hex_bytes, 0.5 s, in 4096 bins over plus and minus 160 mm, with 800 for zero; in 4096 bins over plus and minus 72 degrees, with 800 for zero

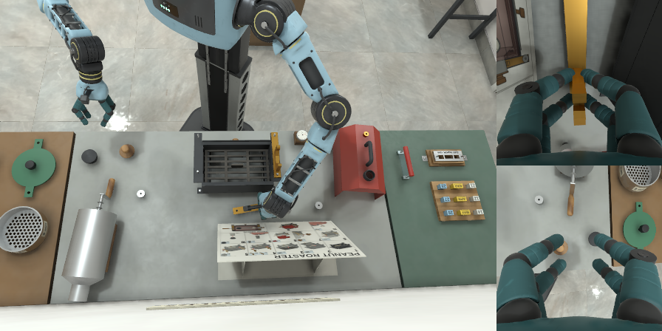R -404 947 495, -13 87 -48, -99 -15 0, 35, tips 19 -26 131, 19 25 131, -19 26 131, -19 -26 131. L 149 1155 280, -4 98 22, -17 -22 96, 5, tips 19 9 129, 19 -13 131, -19 -12 131, -19 9 130. Base. Camera 2026, 7 93 35, 100 -8 0

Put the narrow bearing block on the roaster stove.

800800800800800800B018008008008008008008008008008008008007FD8207A1800800800FFF8008008008008127F1800800800800800800800800800
